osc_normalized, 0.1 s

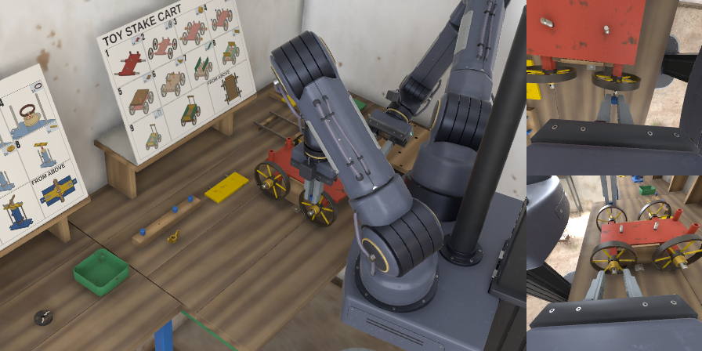R 265 -296 880, 17 82 -54, 98 -21 0, 33. L 320 -55 912, 0 0 -100, -98 20 0, 11. Base. Camera -79 1102 1967, 32 -70 -64, -89 -46 6

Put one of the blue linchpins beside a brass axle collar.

[0.000, 0.000, 0.000, 0.000, 0.000, 0.000, 0.40, -0.004, 0.000, -0.001, 0.000, 0.000, 0.000, 0.99, 0.000, 0.000, 0.000]
